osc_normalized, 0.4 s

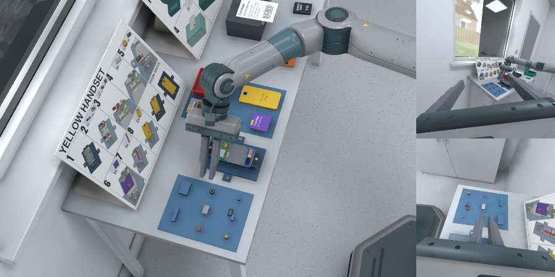R 724 -6 87, 3 58 -82, 100 -6 0, 14. L 472 464 287, 72 -69 -7, -65 -71 27, 128. Base. Camera 444 546 1407, 20 -43 -88, -96 -26 -10

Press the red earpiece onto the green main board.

[-0.008, 0.504, -0.096, 0.034, -0.002, 0.003, 0.79, 0.000, 0.000, 0.000, 0.000, 0.000, 0.000, -1.00, 0.000, 0.000, 0.000]
